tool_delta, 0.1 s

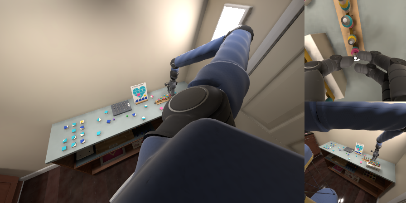R 203 804 833, 1 100 0, -18 0 98, 3, tips 0 -15 159, 15 13 161, -15 8 159. Base. Head -58 48. Camera 878, 0 75 66, 100 0 0

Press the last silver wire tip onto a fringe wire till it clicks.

R500500505500500500497t500502498i500495498m500500500 B500500500
